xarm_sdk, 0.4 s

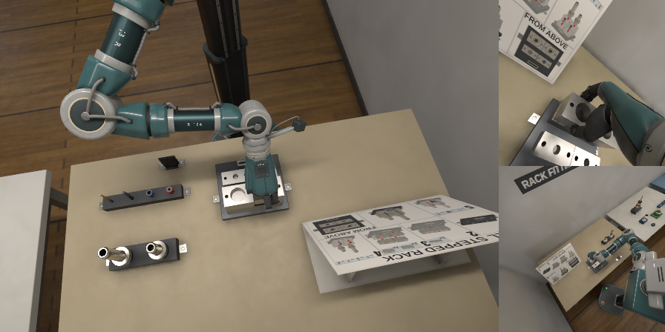R 423 -242 112, -1 0 -100, 87 -50 -1, 50, tips 14 15 125, 24 80 125, 7 80 125, -10 43 56, -22 42 51. Base. Camera 602 -399 869, -32 20 -93, 62 78 -5
arm.set_servo_cartesian([422.9, -242.3, 112.5, -179.5, 0.2, 60.0])
arm.set_gripper_position(439)
arm.move_thumb(14.3, 15.0, 124.5)
arm.move_index(23.6, 79.5, 125.4)
arm.move_middle(7.0, 79.7, 125.4)
arm.move_ring(-10.0, 43.3, 55.7)
arm.move_little(-21.9, 41.9, 50.6)
base.move(0.0, 0.0, 0.0)

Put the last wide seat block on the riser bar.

arm.set_servo_cartesian([422.3, -242.9, 104.5, -179.5, 0.2, 60.0])
arm.set_gripper_position(307)
arm.move_thumb(18.3, 54.0, 112.5)
arm.move_index(22.4, 59.5, 122.1)
arm.move_middle(5.6, 59.5, 119.9)
arm.move_ring(-10.2, 43.6, 55.5)
arm.move_little(-21.5, 41.9, 50.5)
